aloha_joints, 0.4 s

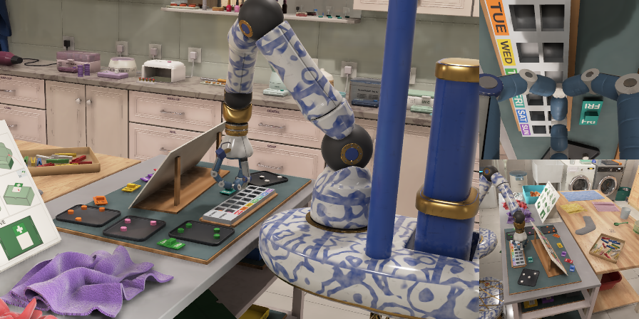R joints -27 33 -61 125 43 46 -32, 391 -144 55, 0 1 -100, 86 -50 0, 9, tips 0 -12 131, 11 6 131, -11 6 131. Torso joints 484. Base. Camera -312 1440 608, 39 -88 -26, -91 -41 4
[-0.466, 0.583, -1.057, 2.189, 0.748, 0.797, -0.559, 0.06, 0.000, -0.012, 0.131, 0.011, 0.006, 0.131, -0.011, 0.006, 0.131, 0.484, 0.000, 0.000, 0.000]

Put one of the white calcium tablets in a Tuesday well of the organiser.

[-0.619, 0.581, -1.024, 2.287, 0.817, 0.717, -0.484, 0.00, 0.000, -0.006, 0.127, 0.002, 0.001, 0.125, -0.002, 0.001, 0.125, 0.484, 0.000, 0.000, 0.000]
